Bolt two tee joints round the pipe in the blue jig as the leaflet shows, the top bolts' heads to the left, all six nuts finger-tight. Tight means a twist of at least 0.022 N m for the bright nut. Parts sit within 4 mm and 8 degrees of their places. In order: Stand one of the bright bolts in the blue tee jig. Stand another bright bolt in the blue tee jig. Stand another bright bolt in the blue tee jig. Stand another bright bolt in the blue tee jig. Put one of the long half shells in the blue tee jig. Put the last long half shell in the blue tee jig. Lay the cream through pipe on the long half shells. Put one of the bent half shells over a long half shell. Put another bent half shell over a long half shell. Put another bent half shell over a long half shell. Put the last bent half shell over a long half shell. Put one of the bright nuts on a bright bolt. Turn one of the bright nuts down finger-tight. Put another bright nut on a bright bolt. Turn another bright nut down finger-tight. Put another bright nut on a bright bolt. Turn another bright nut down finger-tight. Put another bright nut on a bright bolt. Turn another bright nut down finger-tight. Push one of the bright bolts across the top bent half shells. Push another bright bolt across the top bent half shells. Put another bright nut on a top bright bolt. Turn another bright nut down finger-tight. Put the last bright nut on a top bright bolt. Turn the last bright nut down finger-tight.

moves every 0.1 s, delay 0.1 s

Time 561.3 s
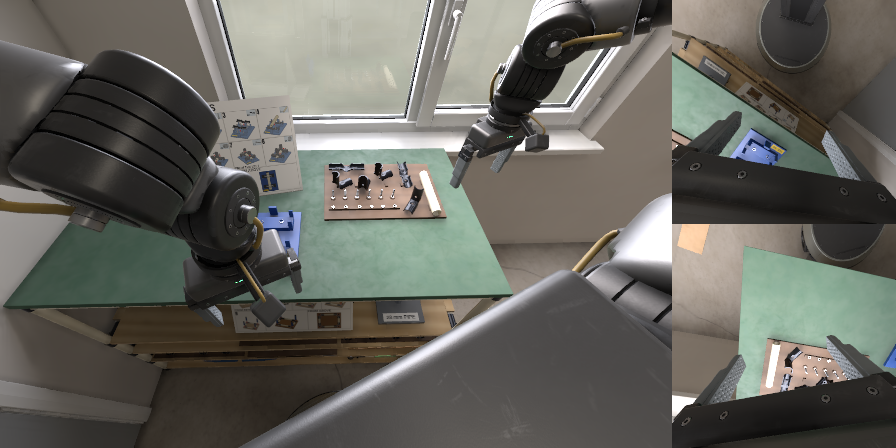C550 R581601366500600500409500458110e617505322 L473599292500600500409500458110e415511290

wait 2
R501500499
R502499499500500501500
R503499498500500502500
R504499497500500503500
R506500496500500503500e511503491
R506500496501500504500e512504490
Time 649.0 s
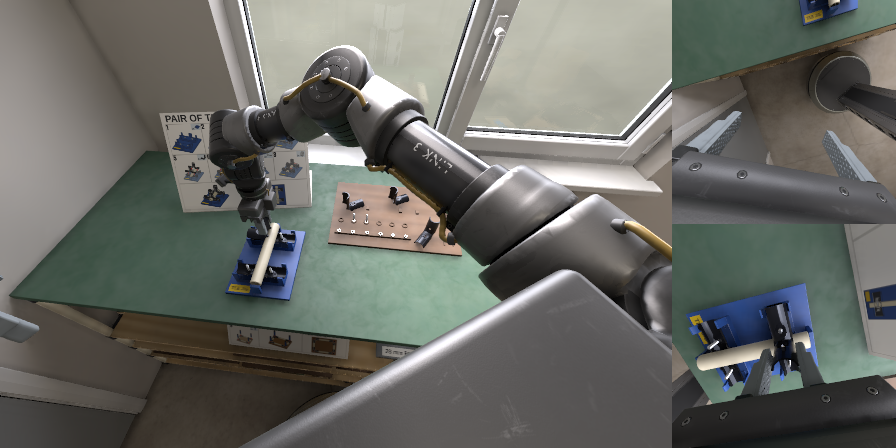C550 R455644365500600500513500599032e506546343 L397585286500600500582500442110e365501234

hold
hold
hold
R500492499
R500479499
R507471500501498499500
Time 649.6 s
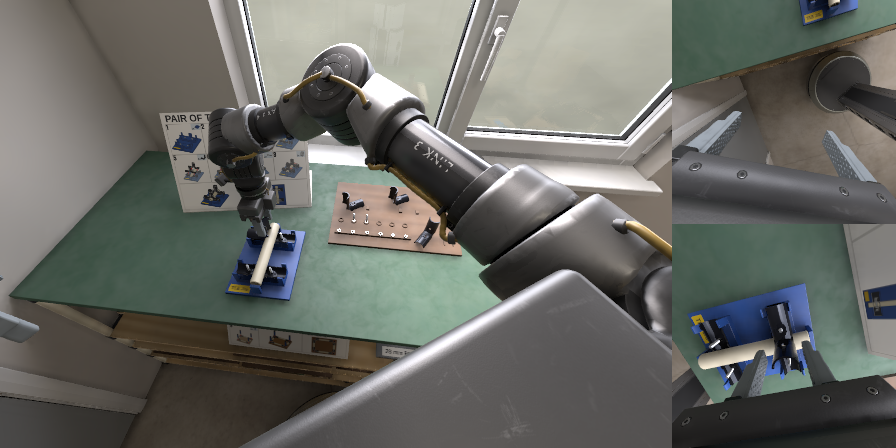C550 R455643365500600500513500599048e507545343 L397585286500600500582500442110e365501234

R520473501501494499500
R536483502502490498500
R551493504502487497500
R562500504502486497500
R564503504502485497500e554493520
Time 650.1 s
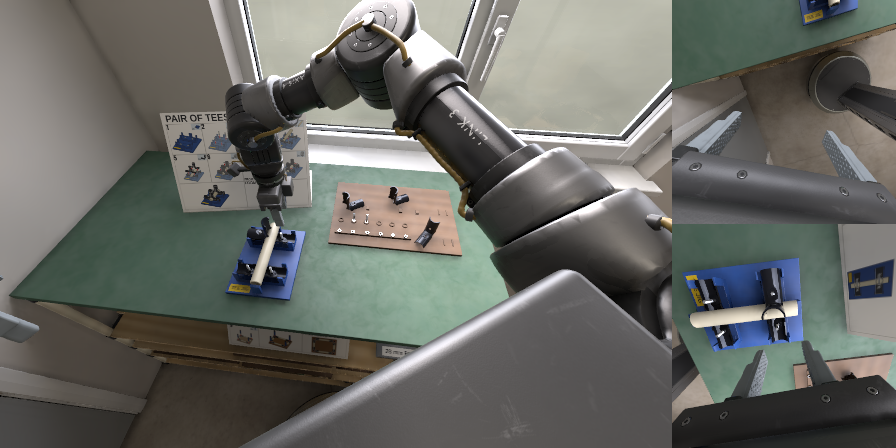C550 R471633366503600504498496600048e518534348 L397585286500600500582500442110e365501234

R564503504502485497500e553496517
R564504503502485496500e553500514
R565504504502485496500e556503512
R565505503501485496500
R565504504501485495500e557507506
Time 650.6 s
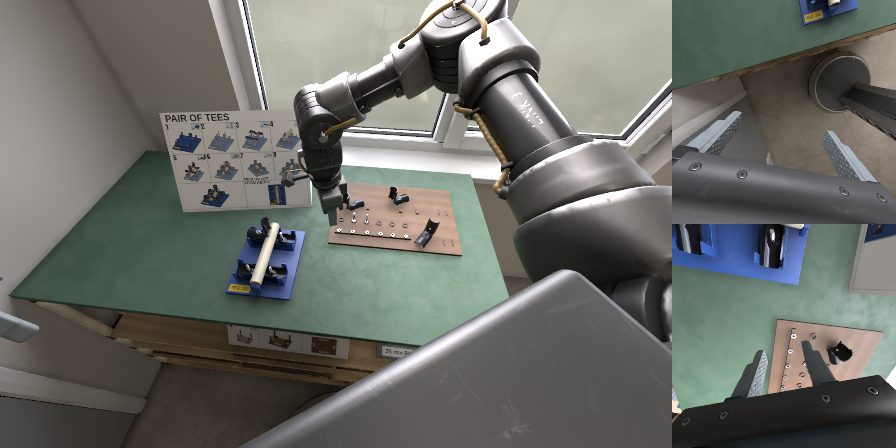C550 R503635368507599509472493596048e546532356 L397585286500600500582500442110e365501234

R565505504501485495500
R565505504501485495500e557510499
R565504504502485495500e558509495
R563504503501485495500
R565504503501485495500
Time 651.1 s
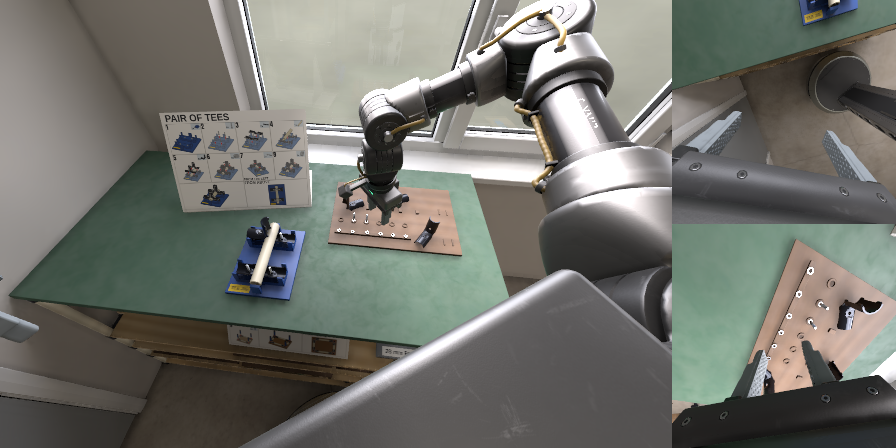C550 R535637369512598514447494585048e575535356 L397585286500600500582500442110e365501234

R563505503501486495500
R561505503501486495500
R554506504501487495500
R545508504500489496500e538513483
R532511504500493497500e526516488
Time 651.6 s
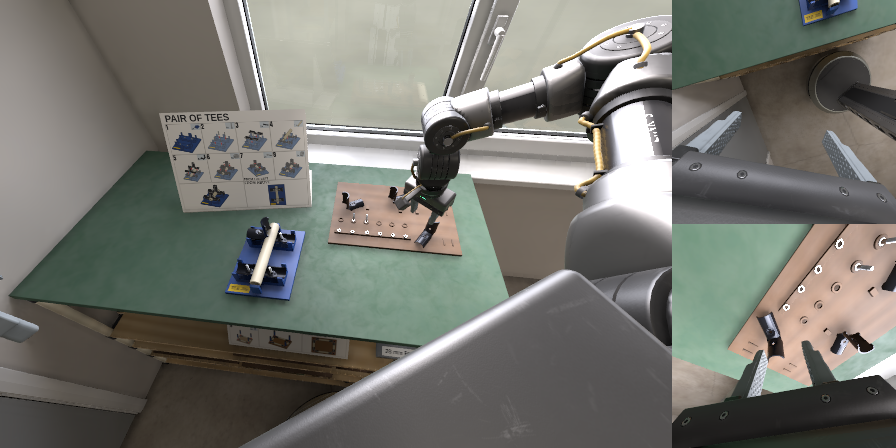C550 R562639371515597518429498571048e601539348 L397585286500600500582500442110e365501234

R520513503500496498500
R510511502
hold
R500501501
hold
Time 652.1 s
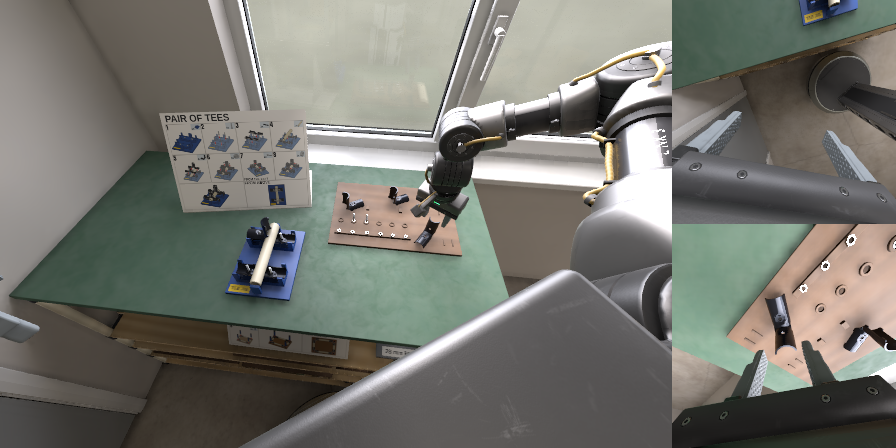C550 R572644372517597519424500566048e609544344 L397585286500600500582500442110e365501234

hold
R501509501
R502518503e499516502
R503522504e501520501
R503518504e500514501
R502511502501500500500
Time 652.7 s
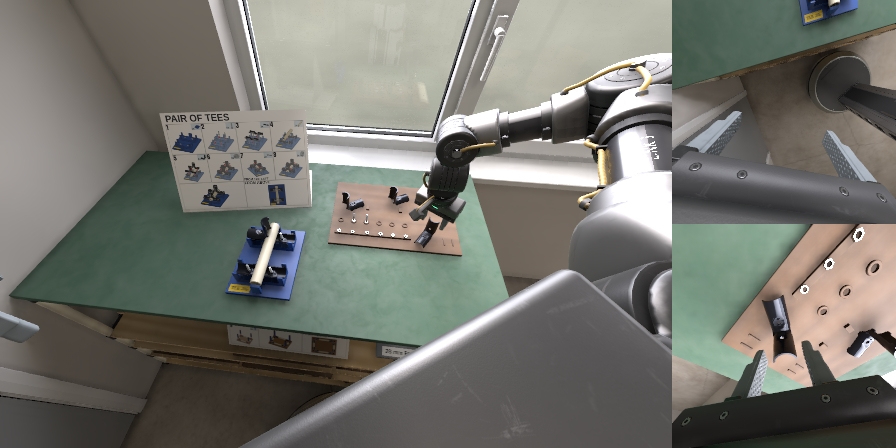C550 R573650373517597519425500566048e609549345 L397585286500600500582500442110e365501234

R501506501501500500475
hold
hold
hold
hold
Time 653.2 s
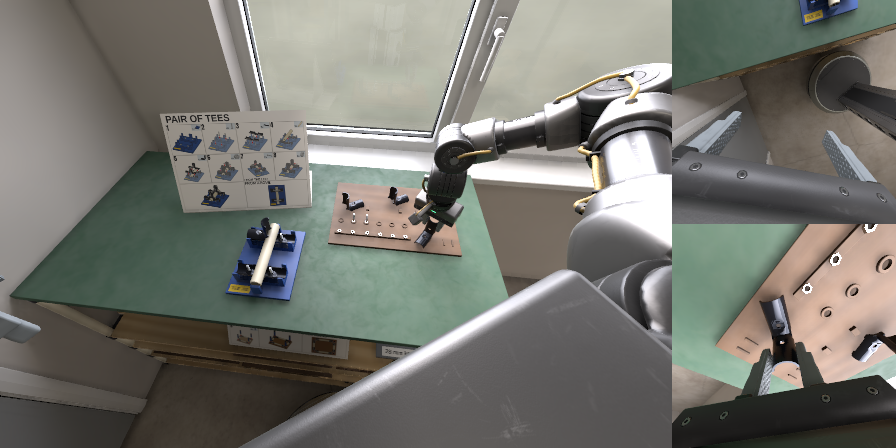C550 R574654374517597520425500566032e609551345 L397585286500600500582500442110e365502234

hold
R495489498500502500500
R488478496500504500500
R470475491499507500500
R454481486499511500500
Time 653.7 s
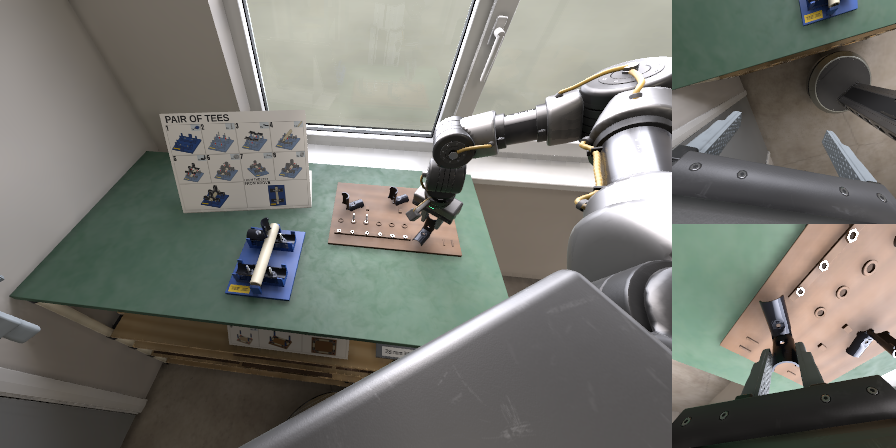C550 R570648373517597519427499569032e608549345 L397585286500600500582500442110e365502234

R442487483499513501500
R438491482499514501500e440493522
R437493481499514501500e432486519
R438494480499515500500e430485515
R437493480499515501500e430486509
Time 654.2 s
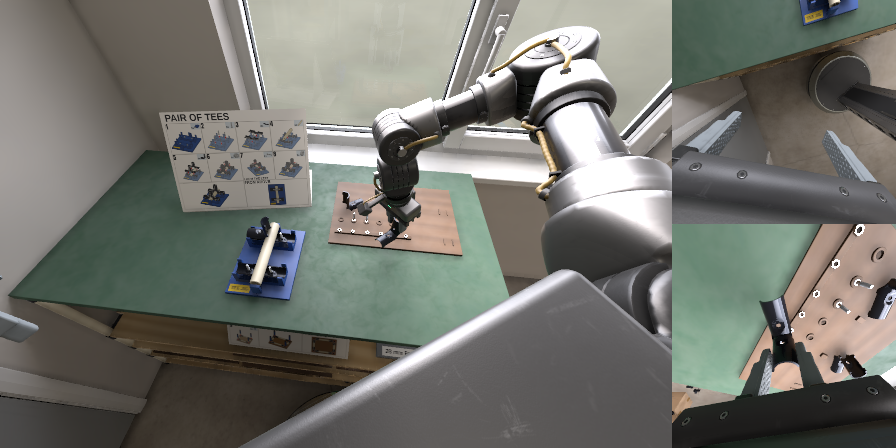C550 R545642365519597514442500582031e582543355 L397585286500600500582500442110e365501234

R437493480499514501500e431487503
R437493481500514500500e431489498
R438493481500514500500e433489493
R438493481500515500500e434490488
R438493481500514500500e438494485
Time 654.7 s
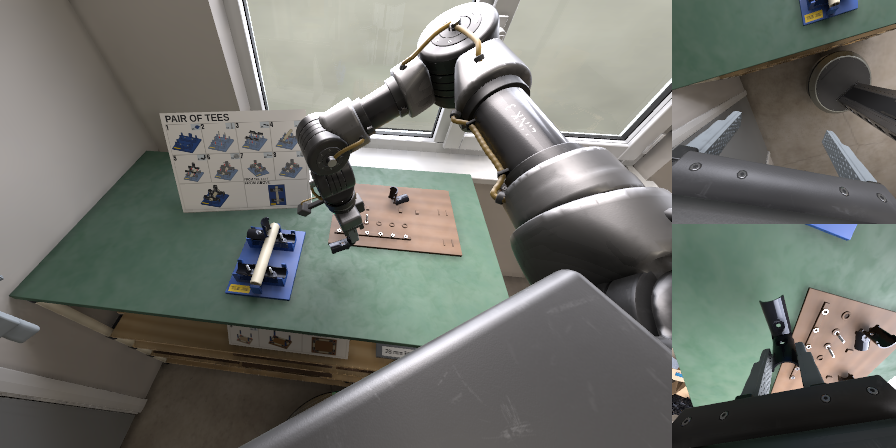C550 R510639355522597508467500594031e547538357 L397585286500600500582500442110e365501234

R438493480500514500500
R438493480500514500500e442499478
R438494481500514500500e442497473
R438493481500514500500e444500470
R440494481501514499500
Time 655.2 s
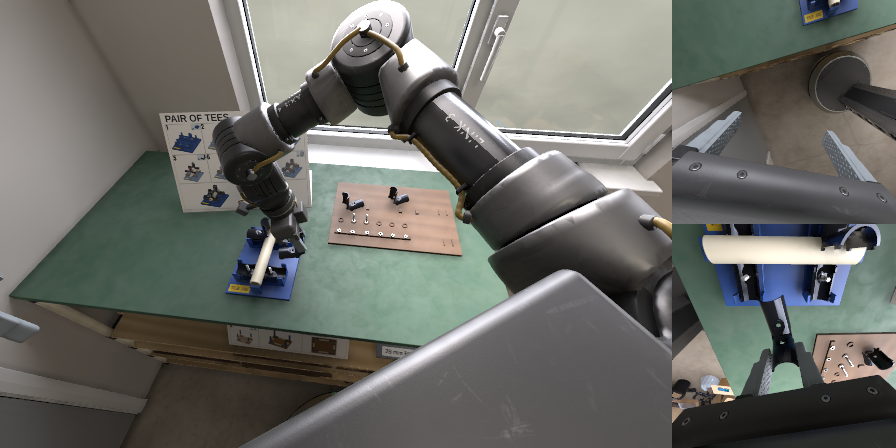C550 R482636346524597502489501599031e516536347 L397585286500600500582500442110e365501234

R444495482501513499500
R450499485501511499500
R460503488500509500500
R476509493500505500500
R488513497
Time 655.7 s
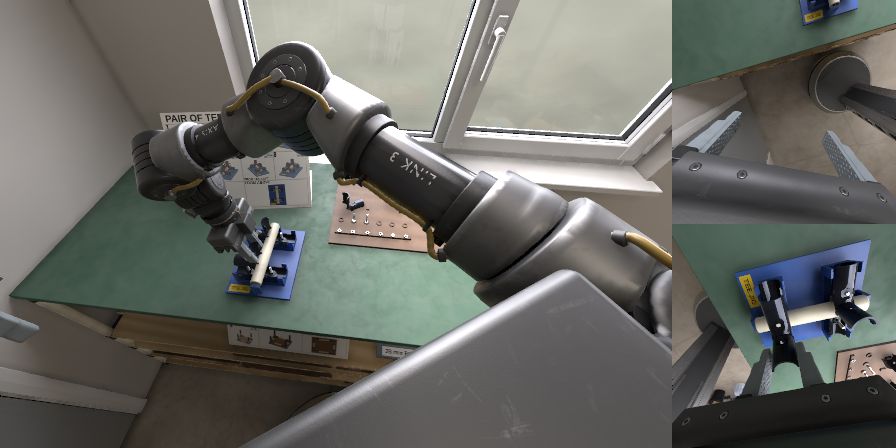C550 R456635339526596497510500599031e492541331 L397585286500600500582500442110e365501234

R497511500
R500506500
hold
R500500500500501500500
hold
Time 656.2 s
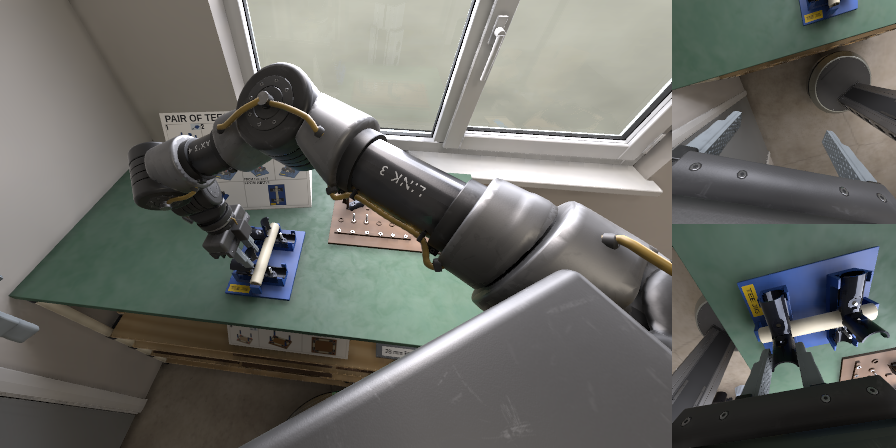C550 R452639338526597497512500599031e489545328 L397585286500600500582500442110e365501234

hold
hold
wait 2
R501500499
hold
hold
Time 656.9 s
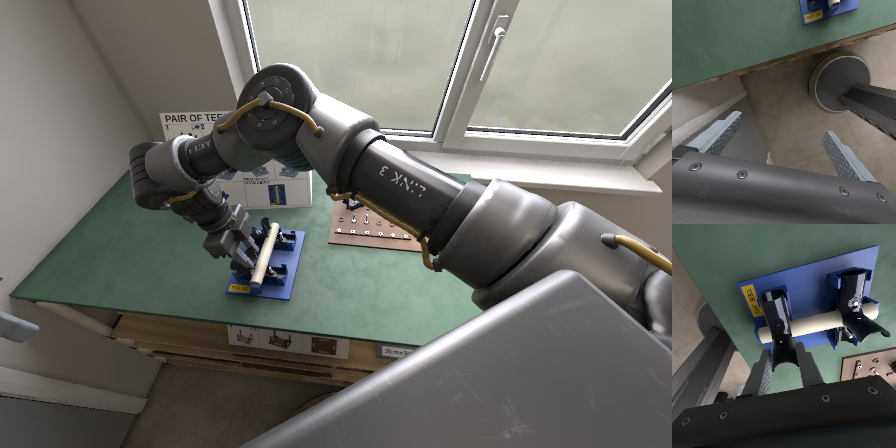C550 R452639338526596497513500599031e489545328 L397585286500600500582500442110e365501234

hold
R501502500
R501504501
R501505501
R500505500
R500505499
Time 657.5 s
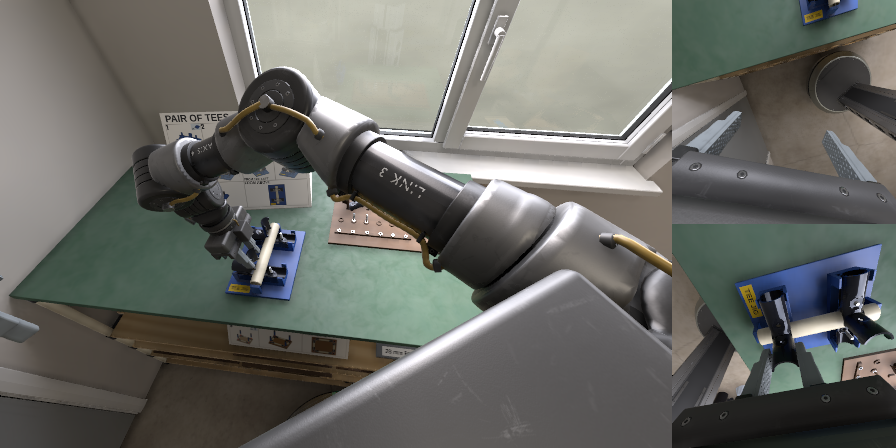C550 R453641338526597496513500599031e489546328 L397585286500600500582500442110e365501234

R500504500
R500503500
R500503500
R500503500
R500502500
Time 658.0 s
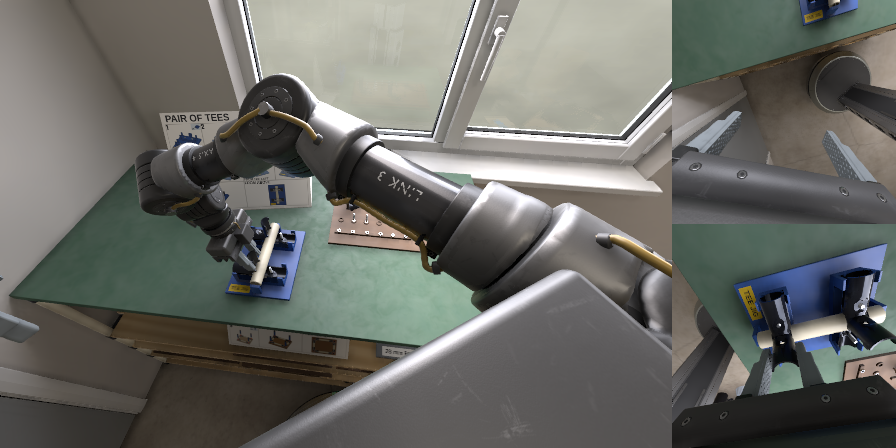C550 R453643338526596496513500599031e489548328 L397585286500600500582500442110e365501234

hold
hold
R500500500501500500516
hold
hold
hold
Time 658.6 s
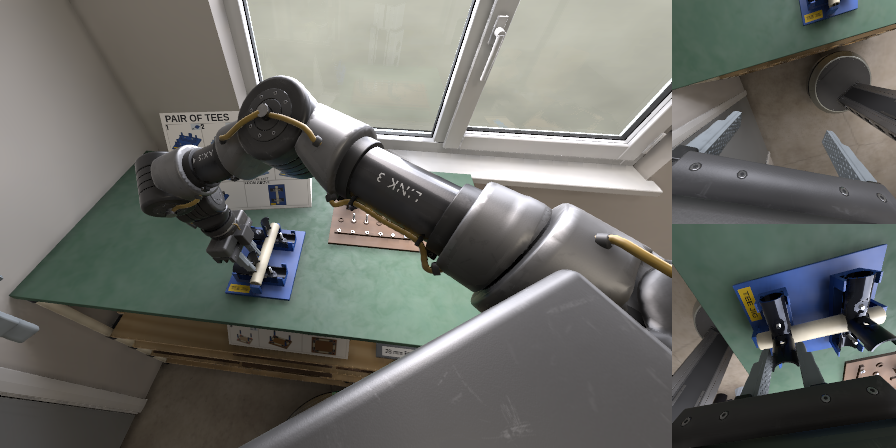C550 R452643338526597497513499599040e488548327 L397585286500600500582500442110e365501234

hold
hold
R500497500
R497485500500501500500
R495471502501504500500
R503462509503513501500e510468506
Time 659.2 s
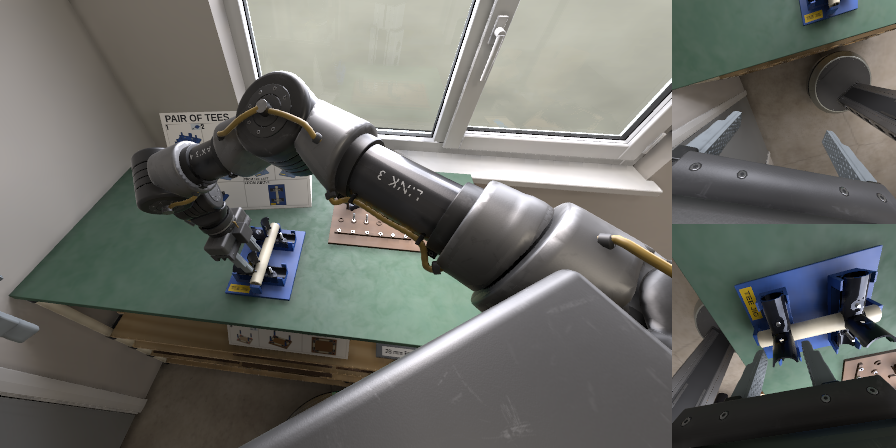C550 R452640338526597497514499599047e488547327 L397585286500600500582500442110e365501234

R517462516506524502500e525462519
R536471527508532502500e542467533
R548483535509537503500e553475539
R554494539508538503500e559484539
R556500539508539503500e560493536
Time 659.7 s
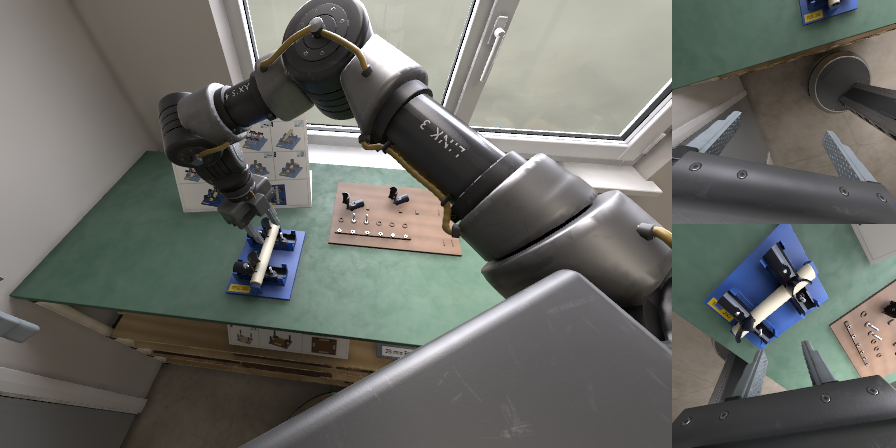C550 R463626348522598498552490585047e503532338 L397585286500600500582500442110e365502234

R556504537508539503500
R555506536507538503500
R556508537506539503500
R555509538506538503500
R555510538506539503500
